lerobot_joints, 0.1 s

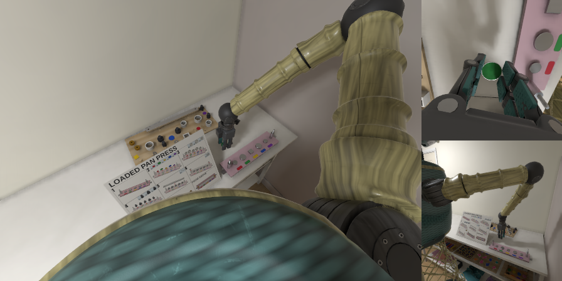R joints 112 43 28 118 -99 -41 -23, 593 -278 78, 1 0 -100, -100 -7 -1, 34. Torso joints 828. Base. Head -20 54. Camera 119 -26 846, 55 -20 -81, -34 -94 0
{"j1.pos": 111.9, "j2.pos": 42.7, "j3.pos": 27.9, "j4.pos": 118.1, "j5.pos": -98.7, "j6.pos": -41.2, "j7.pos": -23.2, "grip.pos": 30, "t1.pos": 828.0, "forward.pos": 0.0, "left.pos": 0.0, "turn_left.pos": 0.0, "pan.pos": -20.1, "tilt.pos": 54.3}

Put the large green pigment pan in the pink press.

{"j1.pos": 114.6, "j2.pos": 46.9, "j3.pos": 23.2, "j4.pos": 121.8, "j5.pos": -102.2, "j6.pos": -40.8, "j7.pos": -28.9, "grip.pos": 25, "t1.pos": 827.2, "forward.pos": 0.0, "left.pos": 0.0, "turn_left.pos": 0.0, "pan.pos": -20.2, "tilt.pos": 54.3}
